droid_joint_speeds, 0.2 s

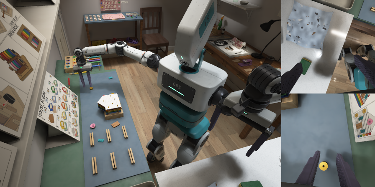R joints 46 88 -50 55 -74 91 -82, 335 -664 74, 7 27 -96, 75 -65 -13, 40. L joints 12 135 21 106 -36 103 -153, 287 334 403, 0 0 -100, 0 -100 0, 128. Torso joints 380. Base. Camera 767 374 912, -53 -54 -65, -73 68 3

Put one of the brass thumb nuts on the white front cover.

[-0.19, 0.35, -0.16, 0.68, -0.13, -0.40, -0.16, 0.69, 0.00, 0.00, 0.00, 0.00, 0.00, 0.00, 0.00, 0.00, 0.000, 0.000, 0.000, 0.00]
